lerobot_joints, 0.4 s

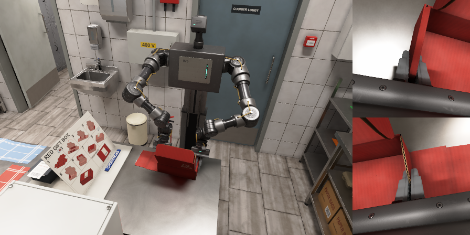R joints 78 13 -123 95 -48 -48 -14, 558 -116 917, 56 0 -83, 1 -100 0, 3. L joints 63 21 -96 94 -55 -55 -34, 555 117 915, 53 -2 -85, -2 -100 1, 10. Torso joints 908. Base. Camera 1516 159 1930, -81 -16 -57, -21 98 4
{"right_j1.pos": 77.9, "right_j2.pos": 12.8, "right_j3.pos": -122.9, "right_j4.pos": 94.7, "right_j5.pos": -47.5, "right_j6.pos": -47.9, "right_j7.pos": -13.7, "right_grip.pos": 2, "left_j1.pos": 62.7, "left_j2.pos": 21.1, "left_j3.pos": -95.9, "left_j4.pos": 93.8, "left_j5.pos": -55.4, "left_j6.pos": -54.9, "left_j7.pos": -34.0, "left_grip.pos": 9, "t1.pos": 907.7, "forward.pos": 0.0, "left.pos": 0.0, "turn_left.pos": 0.0}

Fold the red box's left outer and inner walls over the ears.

{"right_j1.pos": 78.0, "right_j2.pos": 12.7, "right_j3.pos": -122.9, "right_j4.pos": 94.1, "right_j5.pos": -46.9, "right_j6.pos": -46.9, "right_j7.pos": -14.6, "right_grip.pos": 16, "left_j1.pos": 60.9, "left_j2.pos": 20.0, "left_j3.pos": -98.2, "left_j4.pos": 89.6, "left_j5.pos": -49.0, "left_j6.pos": -55.9, "left_j7.pos": -38.2, "left_grip.pos": 8, "t1.pos": 906.2, "forward.pos": 0.1, "left.pos": 0.0, "turn_left.pos": 0.0}
